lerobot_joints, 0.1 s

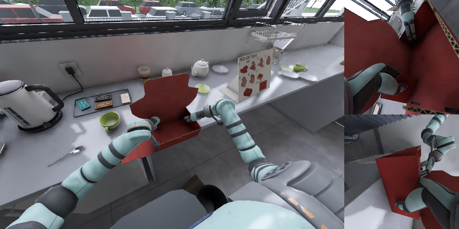R joints 8 36 13 107 103 -91 -69, 458 -324 882, 61 2 -79, 1 100 4, 4, tips 11 35 103, 17 51 104, 3 52 104. L joints 51 8 -53 96 35 -81 44, 472 -120 891, 33 0 -95, -61 77 -21, 0, tips 15 -41 102, 18 -51 104, 5 -51 103. Torso joints 255. Base. Head -25 42. Camera 120 -32 1381, 60 -32 -74, -42 -91 5
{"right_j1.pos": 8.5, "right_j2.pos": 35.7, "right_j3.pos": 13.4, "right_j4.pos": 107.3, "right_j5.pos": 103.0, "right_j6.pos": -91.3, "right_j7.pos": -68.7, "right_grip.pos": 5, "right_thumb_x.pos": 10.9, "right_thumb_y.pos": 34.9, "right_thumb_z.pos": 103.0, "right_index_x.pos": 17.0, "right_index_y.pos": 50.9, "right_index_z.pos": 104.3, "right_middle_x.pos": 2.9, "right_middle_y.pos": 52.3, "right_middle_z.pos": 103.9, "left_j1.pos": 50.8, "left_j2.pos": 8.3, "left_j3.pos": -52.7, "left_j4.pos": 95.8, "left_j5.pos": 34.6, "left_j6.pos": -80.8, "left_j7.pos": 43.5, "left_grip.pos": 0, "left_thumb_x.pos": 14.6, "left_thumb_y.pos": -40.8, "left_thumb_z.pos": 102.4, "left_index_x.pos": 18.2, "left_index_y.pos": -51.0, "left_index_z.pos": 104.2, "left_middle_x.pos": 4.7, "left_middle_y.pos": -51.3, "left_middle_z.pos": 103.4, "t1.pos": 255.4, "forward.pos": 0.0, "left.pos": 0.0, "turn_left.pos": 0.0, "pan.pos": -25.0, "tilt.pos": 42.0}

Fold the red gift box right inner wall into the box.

{"right_j1.pos": 8.4, "right_j2.pos": 35.8, "right_j3.pos": 13.6, "right_j4.pos": 107.6, "right_j5.pos": 103.1, "right_j6.pos": -91.2, "right_j7.pos": -68.8, "right_grip.pos": 0, "right_thumb_x.pos": 15.4, "right_thumb_y.pos": 54.3, "right_thumb_z.pos": 94.4, "right_index_x.pos": 16.8, "right_index_y.pos": 39.5, "right_index_z.pos": 100.0, "right_middle_x.pos": 3.2, "right_middle_y.pos": 48.1, "right_middle_z.pos": 102.2, "left_j1.pos": 51.1, "left_j2.pos": 8.2, "left_j3.pos": -52.6, "left_j4.pos": 95.8, "left_j5.pos": 34.9, "left_j6.pos": -81.0, "left_j7.pos": 43.5, "left_grip.pos": 0, "left_thumb_x.pos": 15.2, "left_thumb_y.pos": -54.4, "left_thumb_z.pos": 96.0, "left_index_x.pos": 17.0, "left_index_y.pos": -34.7, "left_index_z.pos": 97.2, "left_middle_x.pos": 4.6, "left_middle_y.pos": -49.2, "left_middle_z.pos": 102.5, "t1.pos": 254.1, "forward.pos": 0.0, "left.pos": 0.0, "turn_left.pos": 0.0, "pan.pos": -25.0, "tilt.pos": 42.0}
